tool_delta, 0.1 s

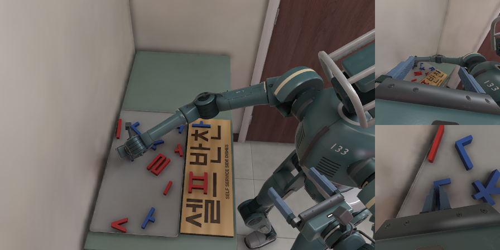R -232 1119 814, -30 82 49, 85 0 52, 11. L 259 656 387, -46 7 89, 89 0 46, 110. Base. Camera 1946, 2 76 65, 100 -2 0

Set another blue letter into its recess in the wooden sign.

R502500498500500500489 L500500500
